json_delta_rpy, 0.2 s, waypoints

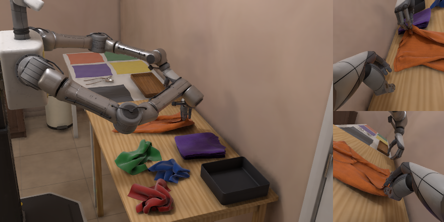R 761 -176 870, 6 18 -98, 31 93 19, 0, tips 18 46 132, 25 62 135, 6 62 135, -11 57 132. L 807 94 873, 0 0 -100, -61 79 0, 36, tips 14 -25 134, 25 -77 135, 6 -77 135, -11 -78 132. Base. Camera 19 -1720 1747, 35 83 -44, 93 -37 4

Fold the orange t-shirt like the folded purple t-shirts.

{"right": {"position": {"x": 4.7, "y": -10.8, "z": -6.4}, "rotation": {"roll": 0.4, "pitch": -0.4, "yaw": 0.0}, "thumb": {"thumb_x": -0.1, "thumb_y": 9.3, "thumb_z": -4.1}, "index": {"index_x": -1.5, "index_y": -8.8, "index_z": -3.3}, "middle": {"middle_x": -0.1, "middle_y": -3.4, "middle_z": -1.9}, "ring": {"ring_x": 0.0, "ring_y": 0.4, "ring_z": 0.0}}, "left": {"position": {"x": -0.1, "y": 0.1, "z": 0.1}, "thumb": {"thumb_x": 0.3, "thumb_y": 0.3, "thumb_z": 0.7}, "index": {"index_x": -0.2, "index_y": 0.1, "index_z": -0.2}, "middle": {"middle_x": 0.0, "middle_y": -0.3, "middle_z": 0.6}, "ring": {"ring_x": 0.0, "ring_y": -0.3, "ring_z": 0.0}}}
